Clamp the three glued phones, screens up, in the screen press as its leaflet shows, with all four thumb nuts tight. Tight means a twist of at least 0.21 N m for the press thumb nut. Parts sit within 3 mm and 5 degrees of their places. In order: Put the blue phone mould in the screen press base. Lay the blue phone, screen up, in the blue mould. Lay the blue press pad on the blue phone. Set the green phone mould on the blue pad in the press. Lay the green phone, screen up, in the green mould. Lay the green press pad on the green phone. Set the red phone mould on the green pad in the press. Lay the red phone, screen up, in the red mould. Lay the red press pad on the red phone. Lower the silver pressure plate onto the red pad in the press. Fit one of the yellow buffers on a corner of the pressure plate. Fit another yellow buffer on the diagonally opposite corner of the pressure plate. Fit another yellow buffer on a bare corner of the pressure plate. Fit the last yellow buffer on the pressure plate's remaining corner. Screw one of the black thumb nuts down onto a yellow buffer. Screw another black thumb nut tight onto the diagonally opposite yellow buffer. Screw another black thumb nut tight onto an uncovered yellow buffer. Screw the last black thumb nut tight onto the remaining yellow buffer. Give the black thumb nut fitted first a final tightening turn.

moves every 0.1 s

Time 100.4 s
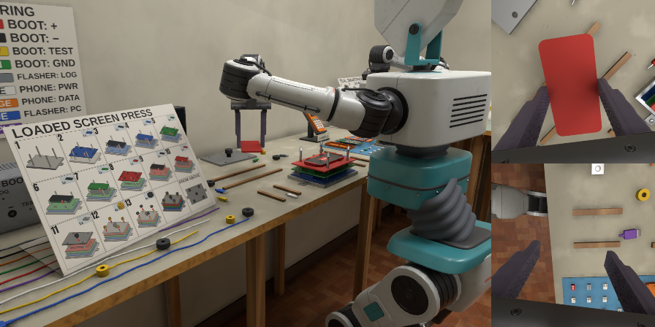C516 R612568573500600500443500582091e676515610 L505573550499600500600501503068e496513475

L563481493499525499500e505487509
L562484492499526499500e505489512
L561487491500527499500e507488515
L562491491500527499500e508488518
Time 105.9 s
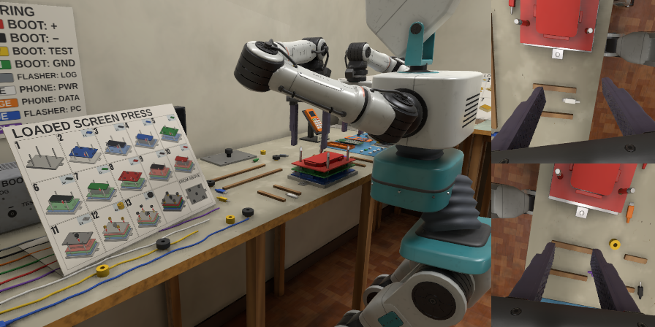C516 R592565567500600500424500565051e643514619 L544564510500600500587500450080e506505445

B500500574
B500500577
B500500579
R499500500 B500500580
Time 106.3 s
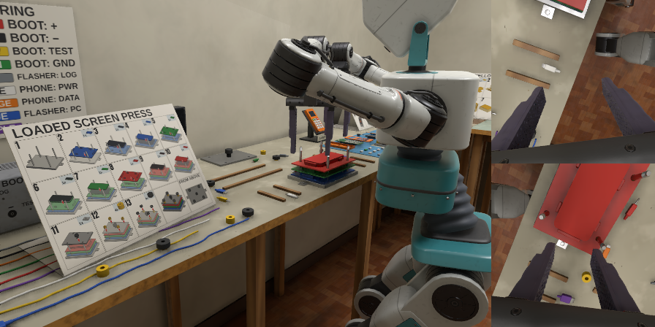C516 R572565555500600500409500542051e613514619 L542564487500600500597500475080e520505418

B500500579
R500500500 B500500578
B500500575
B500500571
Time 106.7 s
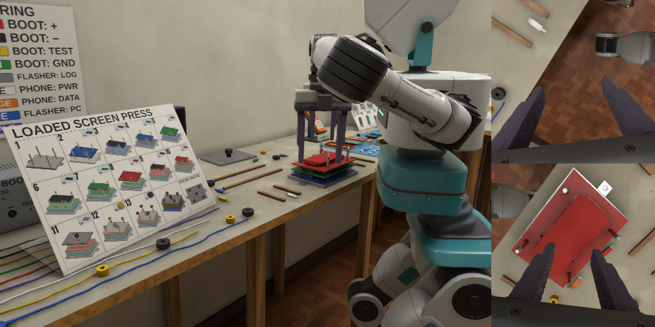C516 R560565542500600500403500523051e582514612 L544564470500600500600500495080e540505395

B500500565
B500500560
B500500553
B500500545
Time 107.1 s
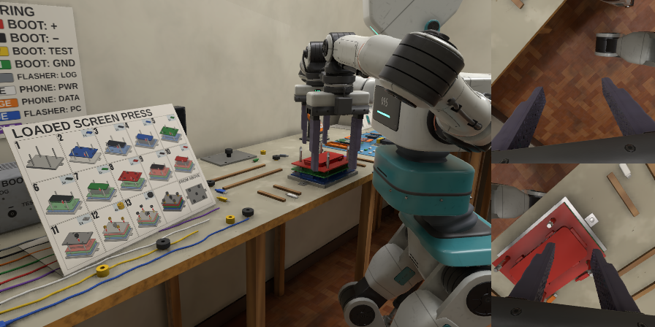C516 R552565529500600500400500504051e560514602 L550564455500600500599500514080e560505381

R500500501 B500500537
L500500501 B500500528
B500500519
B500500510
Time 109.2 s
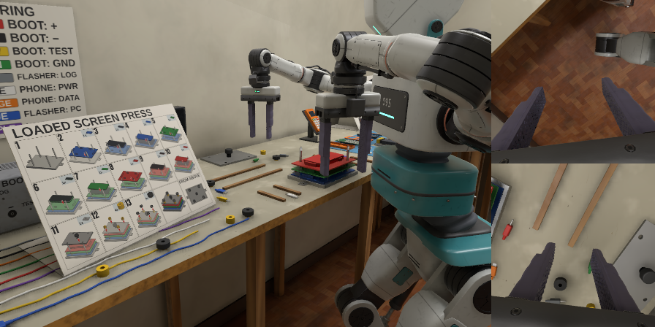C516 R509570570501600499412501547051e566524613 L553563448500600500597500524080e570505375

R457510552501516501500e497502498
R456508552501516502500
R456506550501516502500
R461510544501515501500
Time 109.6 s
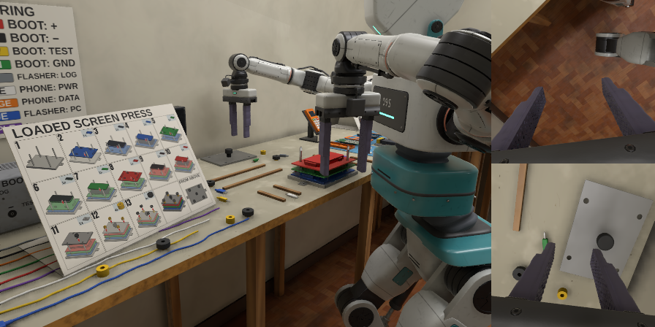C516 R491573592501600499426502567051e562524610 L553564448500600500597500524080e570505375

R467514535501512501500
R479516520502508502500
R490516507
R496510501501501501500
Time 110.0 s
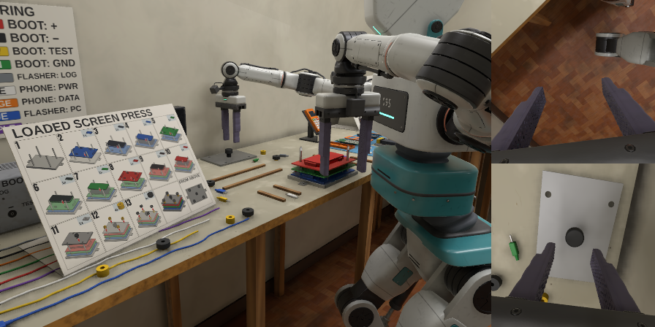C516 R483580600500600500433500574051e557526606 L553564448500600500597500524080e570505375

hold
hold
hold
R495507496
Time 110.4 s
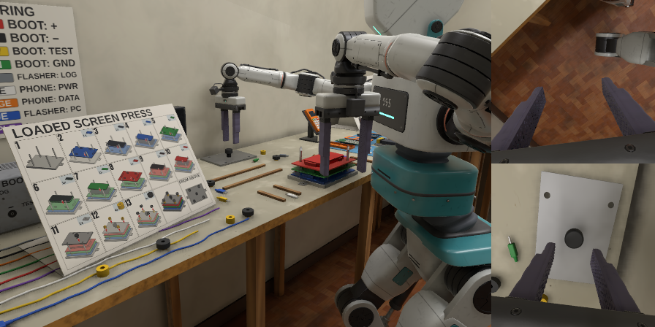C516 R483580600500600500433500574051e557526606 L553564448500600500597500524080e570505375

R492515492
R494521493
R498523497
R500519499
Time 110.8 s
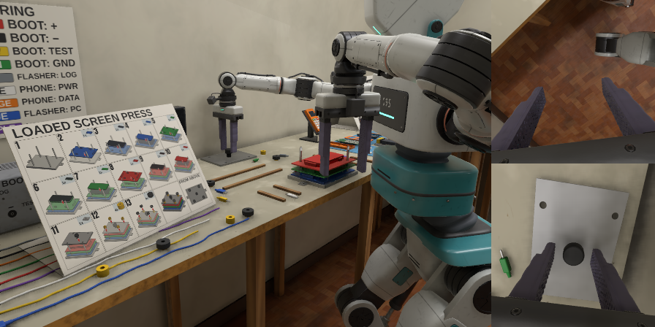C516 R481589597500600500433500574051e555530604 L553564448500600500597500524080e570505375

R499512499
R499506499
R500504499500500500466
R500502499
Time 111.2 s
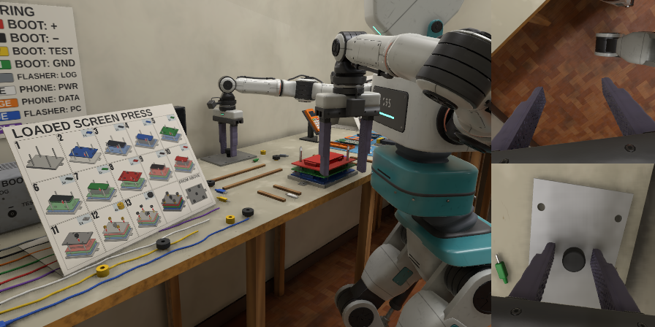C516 R481593597500600500433500574051e555531605 L553564448500600500597500524080e570505375

hold
hold
hold
hold
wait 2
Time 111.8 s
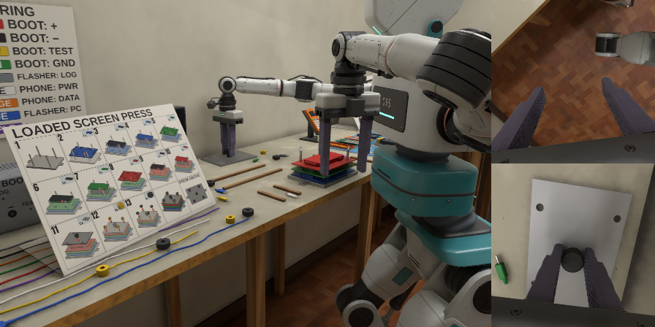C516 R481593597500600500433500574029e555531604 L553564448500600500597500524080e570505375

R501489499 L497503489
R503478496500499500500e502488501 L494506475
R510467483500497501500 L492507460
R520464470500495500500 L491508452
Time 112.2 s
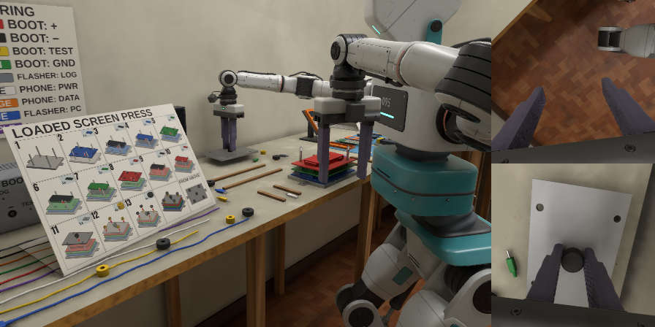C516 R483585594500600500431500573029e556528606 L551566438500600500597500524080e576510368

R530469459500493500500 L493507459
R537476450499492500500 L494505472
R539480447499491500500 L496502486
R538480445499491499500e500492499 L499500495
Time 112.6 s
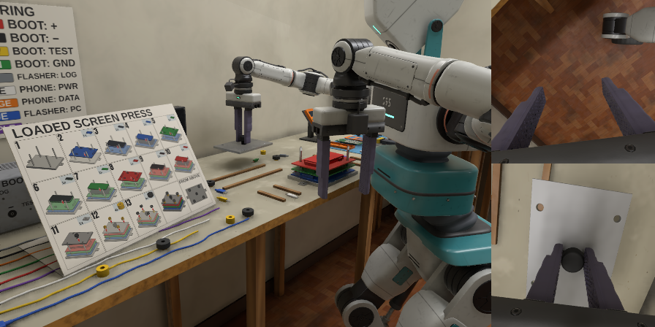C516 R497574573499600500423499564029e561526610 L548568425501600501597499523080e585516361

R537479443500491499500e495488494
R536478443500491499500e490487489
R534479444499491499500e486488485 L500500500
R533480444499491499500e486480482
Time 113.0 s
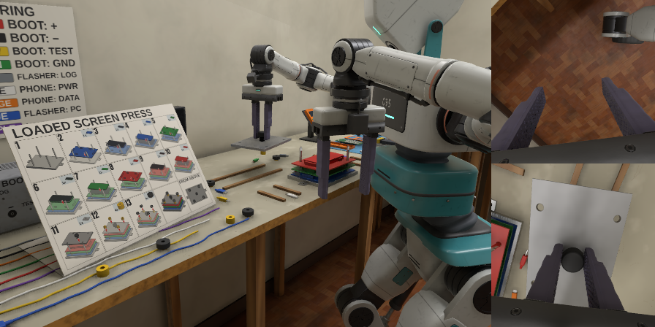C516 R513566549499600500415499553029e558521606 L548568425500600500597500524080e585516361

R535485443499490500500e485477478
R538490441500490500500e482481474
R540493441500491499500e478485467
R541495442499491499500e479485463
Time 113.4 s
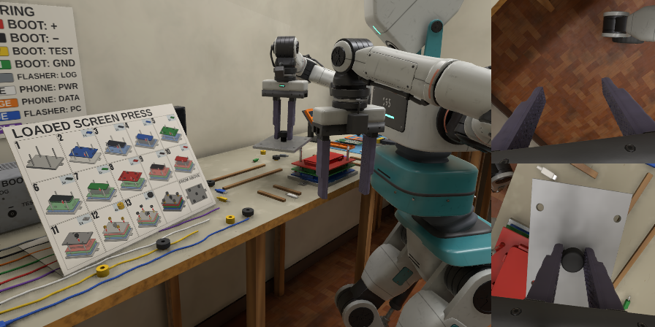C516 R527562527499600501409499542029e550512594 L548568425500600500597500524080e585516361

R539495447499491499500e481486462
R534494454499492500500e485486463
R524494465499494500500e490488470
R516495476499496499500e494492479
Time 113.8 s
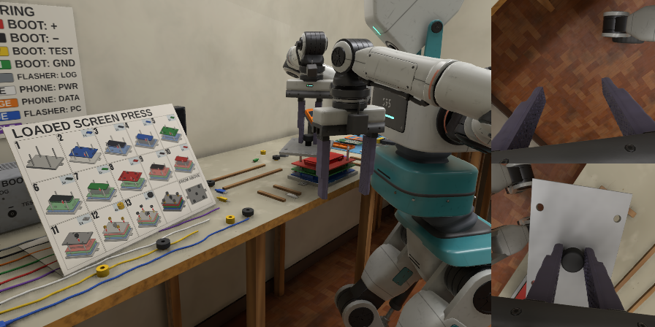C516 R544560505499600501405499530029e543506578 L548568424500600500597500524080e585516361

R508497487
hold
R500498499500500500500
R500498500
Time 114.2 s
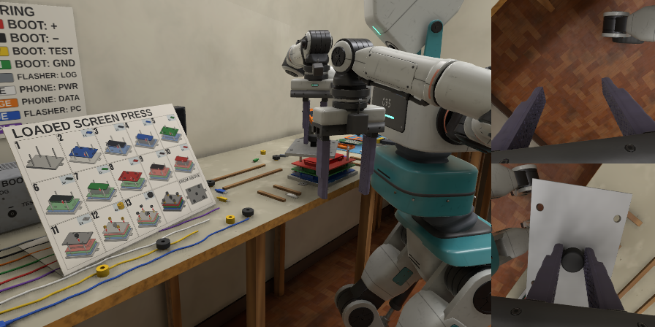C516 R546559502500600500404500528029e542505576 L548568425500600500597500524080e585516361

B500500499
B500500492
B500500479
L500500501 B500500465
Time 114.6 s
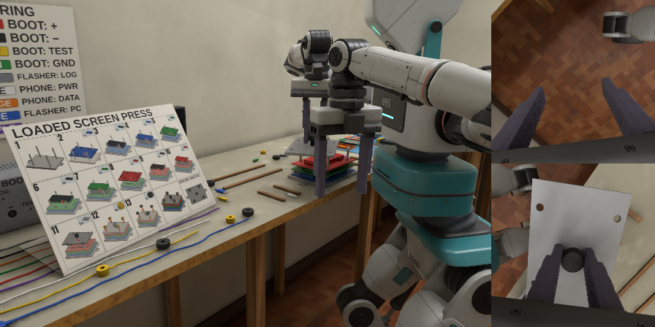C516 R546559504500600500405500531029e545505578 L546568427500600500598500521080e582516362

B500500452
B500500441
R501499501 L500500501 B500500433
B500500430
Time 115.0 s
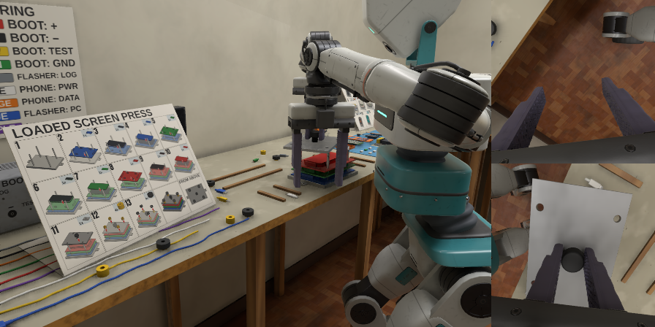C516 R550559518500600500412500547029e561505591 L537568442500600500600500504080e560516372

B500500429
R500498500 B500500431
B500500437
B500500446
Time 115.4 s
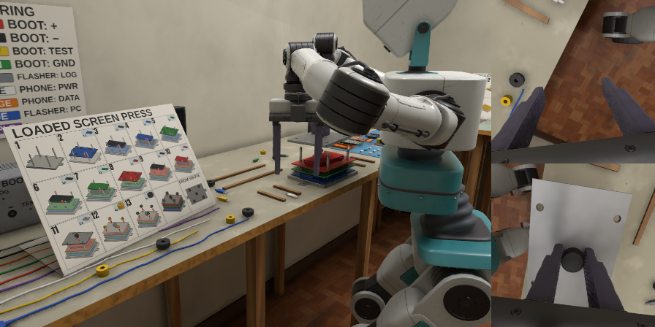C516 R557559533500600500424500564029e584505602 L528568462500600500598500483080e536516389

B500500457
B500500470
L500500499 B500500485
R499498498 L500500498
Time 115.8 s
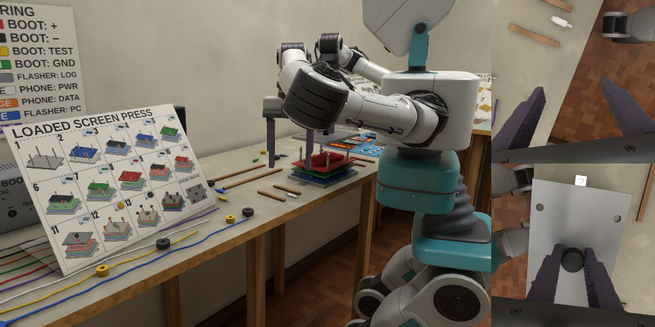C516 R562559540500600500430500572029e595505606 L526568472500600500596500473080e527516398

hold
hold
hold
R500500500 L499500499500499500460
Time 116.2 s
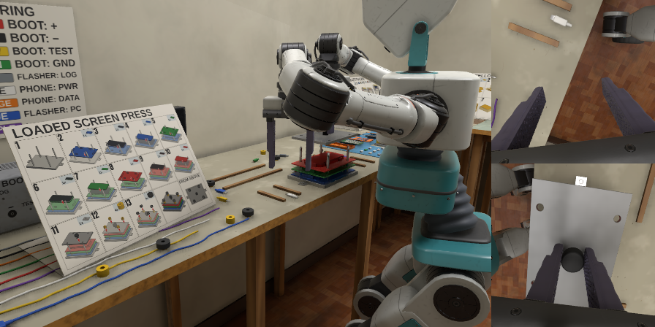C516 R562559539500600500430500571029e594505606 L526568471500600500596500473080e527516397

R500506501 L491503495500493500500
R500511502 L481507491500486500500
R500511502500499500500 L469511487500477500500
R500509500 L458514482500469500500
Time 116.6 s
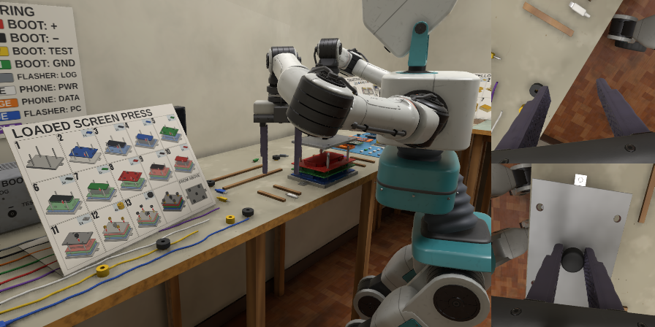C516 R562563540500600500430500571029e594507607 L518571467501600500600499494054e529519395

R500506499 L451516479500464501500
R501503500 L448518478500461501500
L451520480499463501500
L458522483499469501500e499504500
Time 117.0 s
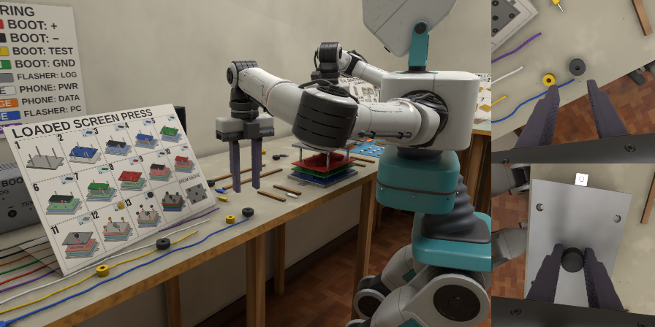C516 R562566540500600500429500571029e594509607 L497579458501600500588499548040e530523392

L473522489500480501500e500504499
L487520494500491501500e501504498
L495512498
hold
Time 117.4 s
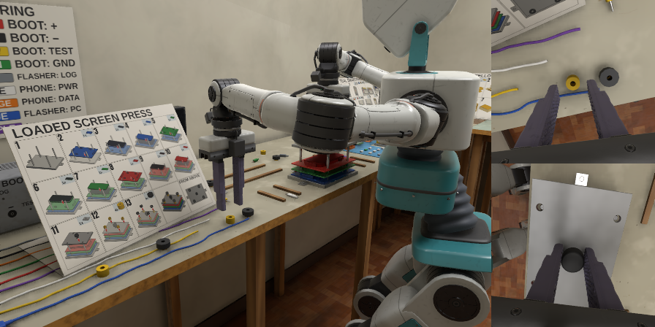C516 R562566540500600500429500571029e594509607 L489587455501600500577499564040e530525392

L500500501500500501500
hold
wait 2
R500499500
R499500501
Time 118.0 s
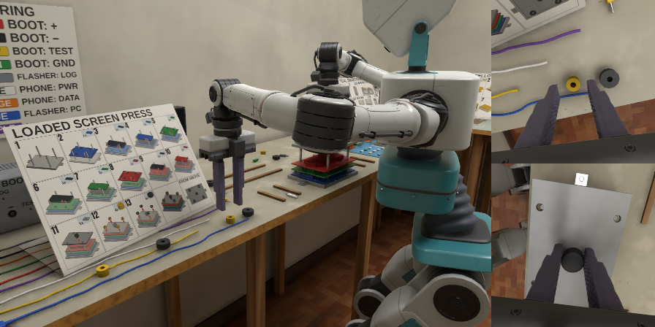C516 R562566540500600500429500571029e594509607 L489587455500600500577500564040e530525392

R499502501
R500504500
R500504500
R500504500
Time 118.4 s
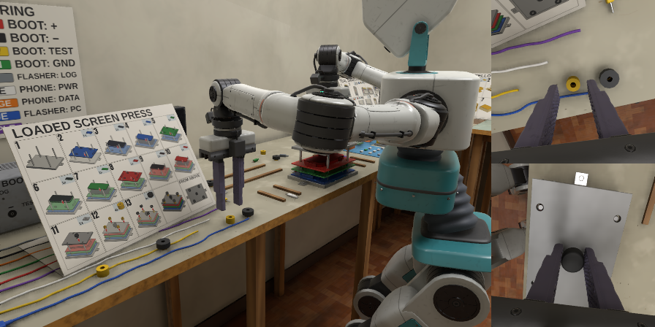C516 R562568540500600500429500571029e594510607 L489587455500600500577500564040e530525392

R500504500
R500504500
R501504500
R501504500
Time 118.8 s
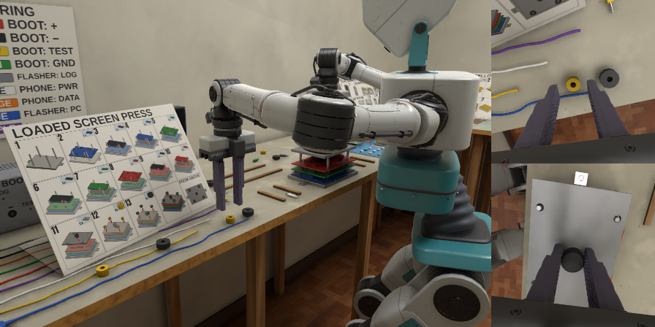C516 R562570540500600500429500571029e594511608 L489587455500600500577500564040e530525392

R501504500
R500504500
R500503500
R500503500
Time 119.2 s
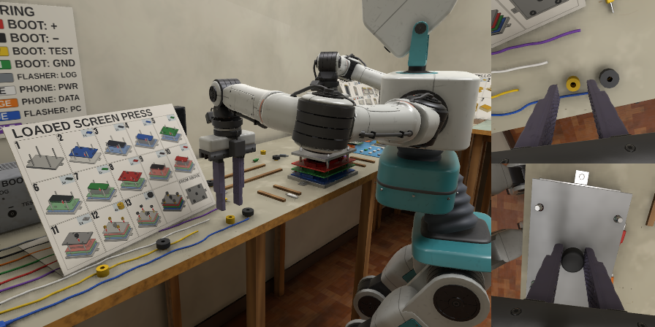C516 R562573540500600500429500571029e594512608 L489587455500600500577500564040e530525392

R500504500
R500504499
R501504499
R501503499
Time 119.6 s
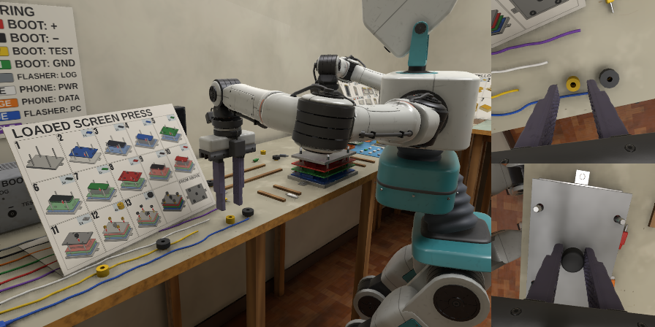C516 R562575540500600500429500571029e593514608 L489587455500600500577500564040e530525392

R501501500
hold
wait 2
R500500499500500500514
R500500499500500500513
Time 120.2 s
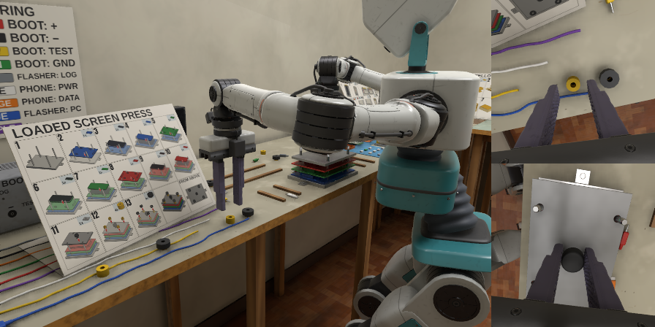C516 R562576540499600500429500571029e593514608 L489587455500600500577500564040e530525392

hold
hold
hold
hold
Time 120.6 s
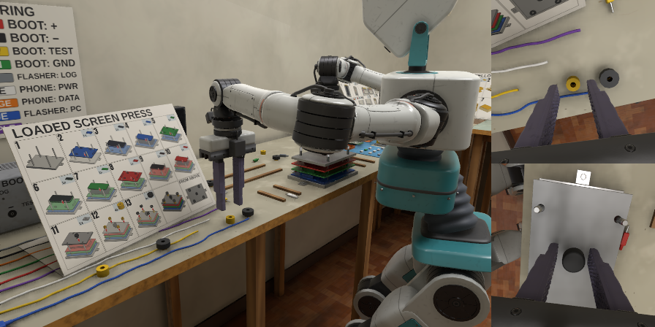C516 R562576540499600500429500571042e593514608 L489587455500600500577500564040e530525392

R500495500 L501506500
R500486500 L501516500
R495478506 L500521499
R486475517500501500500 L500518499
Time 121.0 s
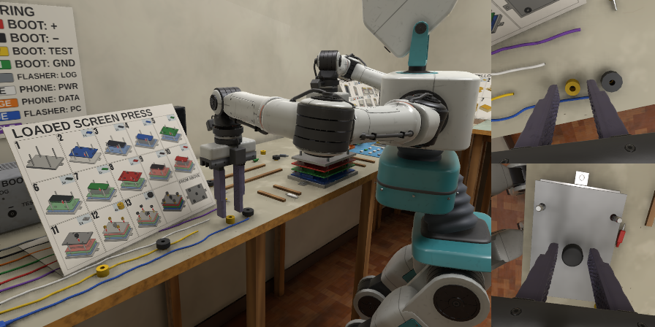C516 R561570541499600500429500571042e594512608 L489592455500600500577500564040e530526392

R479482531e512497508 L501513499
R473495543500502500500e515504512 L501508499
R469505551500502500500e514510513 L500503499500500500477
R468509554500502500500e511512511 L500501500
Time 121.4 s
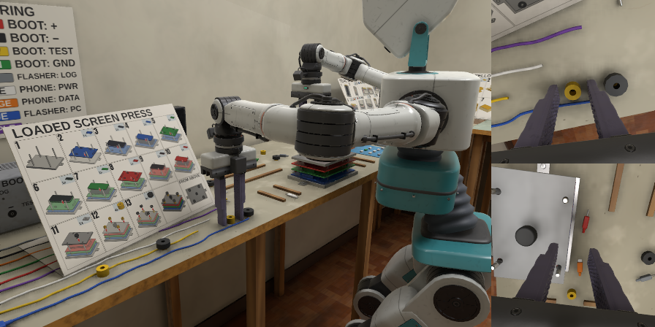C516 R551566555500600499431500573042e600513613 L489596454500600500577500564040e530528391

R467511555501502500500
R467513556501502500500
R467514556501502501500
R467516555501502501500
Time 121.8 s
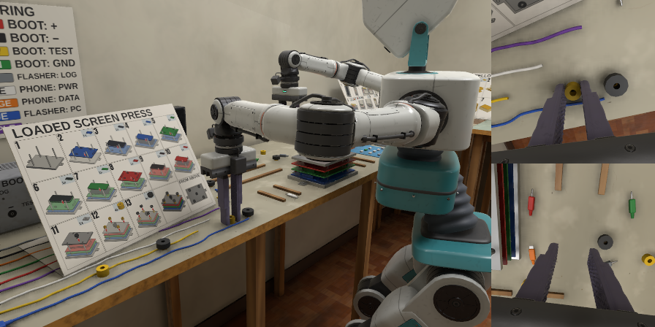C516 R535571582501600499434501575042e601519615 L489596454500600500577500564021e530528391

R466516553501502501500e490506495
R464515552502502501500e484504490
R466515548e481505487
R471518541501501501500
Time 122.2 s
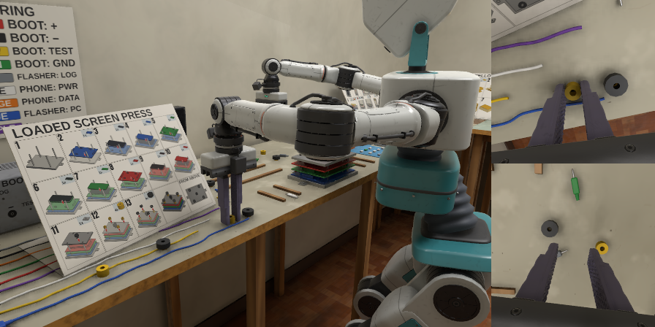C516 R521578605501600499435501576042e594521611 L489596454500600500577500564021e530527391

R479519531
R488520517
R494515506
R498507501
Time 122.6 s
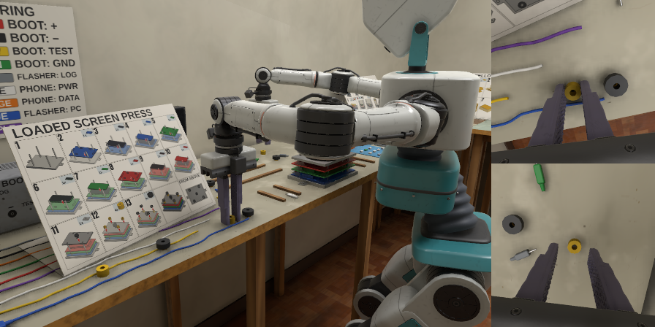C516 R515586614501600499436501577042e589525607 L489596454500600500577500564021e530528391

R499501500501501501500
hold
hold
R501510500500500500496 L501489501
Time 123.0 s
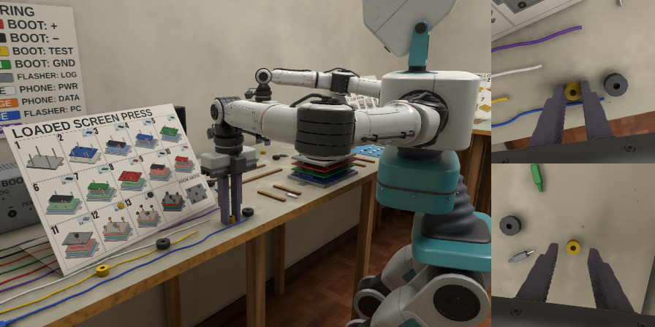C516 R515586614500600500437500577042e590525608 L489596454500600500577500564021e530528391

R501520501 L505478503500499500500
R501522501 L516470513500497500500
R500517501500500500506 L528469525500494500500
R501511500 L539473535500492500500
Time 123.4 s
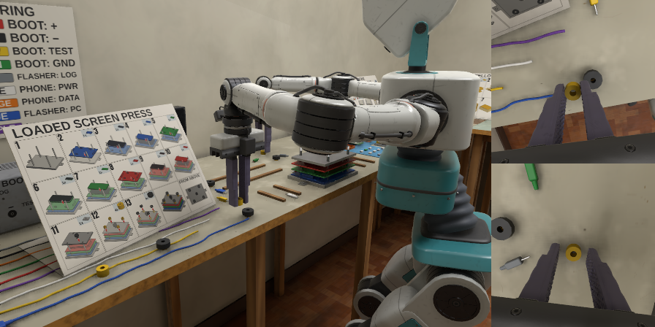C516 R515594614500600500437500577038e590529609 L496585460500600500574500568021e529524393

R500506500500500500478 L547480542500491499500e487483522
R500503500 L551484544500490499500
L551485545500489499500
L551486547501490499500
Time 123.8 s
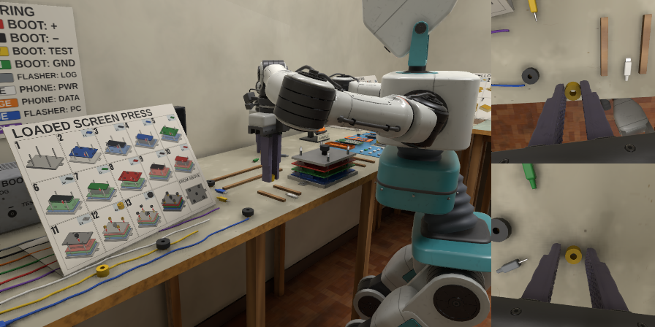C516 R515596614500600500437500577024e590530609 L517577479499600499563501578021e523517405

L550487548501490499500e486476548
L549486549501489499500e490473554
L548485549501489499500e495473559
L548485548501490499500e500474559
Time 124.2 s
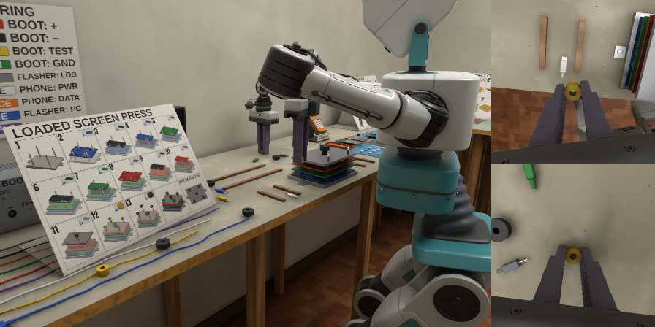C516 R515596614500600500437500577020e590530609 L539570500499600499550501587021e518505428

L547486546501490499500e506476558
L543490540501491499500e510480552
L536496534501493499500
L524502523501495499500
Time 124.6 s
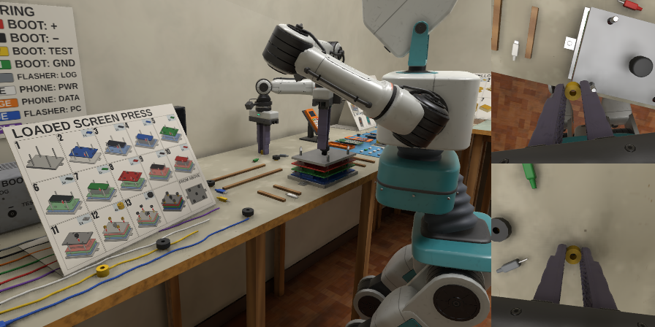C516 R515596614500600500437500577020e590530609 L555566515499600499539501592021e522496452

L514507514501497499500
L506508507
L503505503
hold
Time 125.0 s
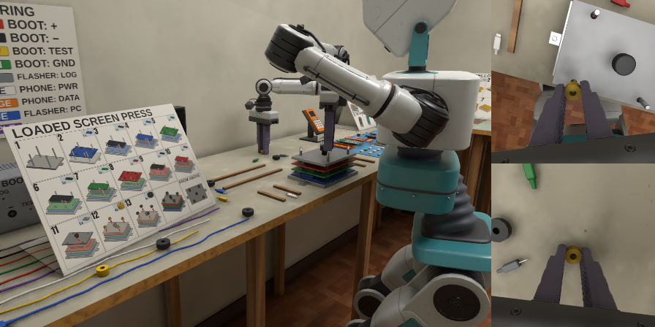C516 R515596614500600500437500577020e590530609 L561569521500600500535500594021e523496457

L500501500500499500500
hold
hold
hold
L500501500
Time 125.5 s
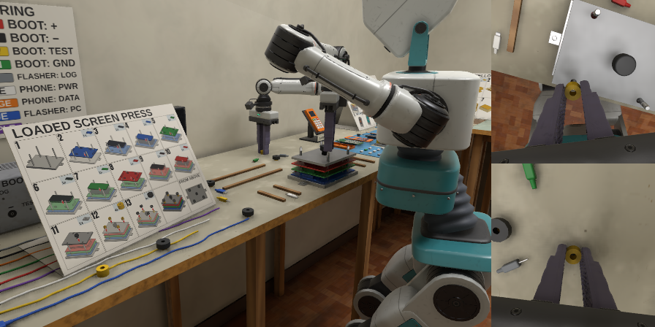C516 R515596614500600500437500577020e590530609 L561569521500600500534500594021e523496457

L501503500
L501504500
L501504500
L500505500
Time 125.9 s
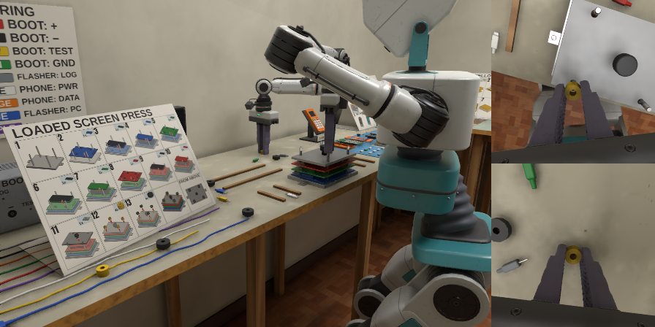C516 R515596614500600500437500577020e590530609 L561571521500600500534500594021e522497457

L500505500
hold
hold
hold
L501506500
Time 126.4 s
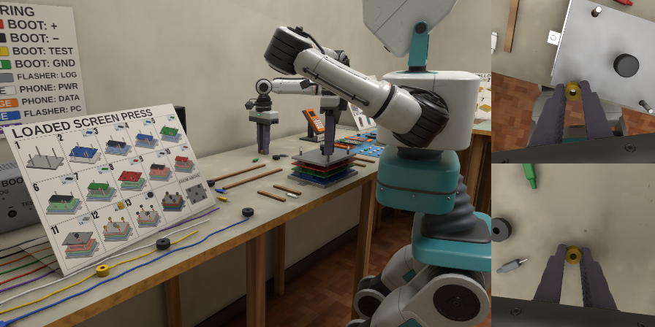C516 R515596614500600500437500577020e590530609 L561572521500600500534500594021e522497457

L501511500
L500514500
L500514500
L500508500
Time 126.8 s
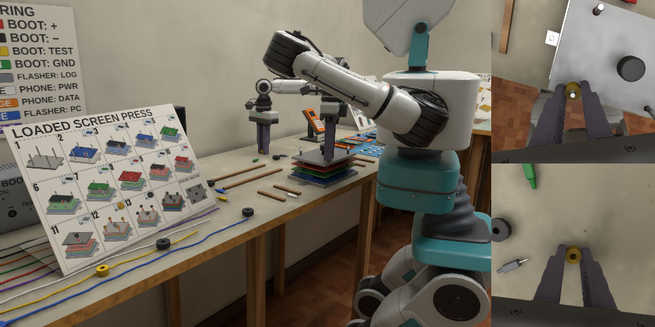C516 R515596614500600500437500577020e590530609 L561577521500600500534500594021e521499459

hold
hold
L500501501500500500515
L500501501500500500513
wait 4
